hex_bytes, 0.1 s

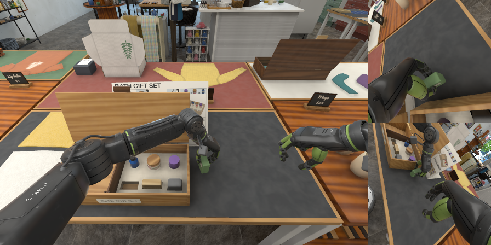R 308 406 275, -1 100 1, -70 -1 71, 30, tips 15 24 124, 24 70 126, 6 69 125, -10 40 66, -21 39 59. L 78 573 391, -21 98 -6, -95 -22 -23, 25, tips 15 -27 124, 23 -67 125, 6 -67 125, -10 -41 58, -22 -41 52. Base. Head 0 43. Camera 638, 0 68 73, 100 0 0

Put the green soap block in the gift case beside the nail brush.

800800800800800800AE08008008008008008008008008008008008008008008008198467178008137AEE388008008008008008008008008008008008007FD7F87F4800800800800800
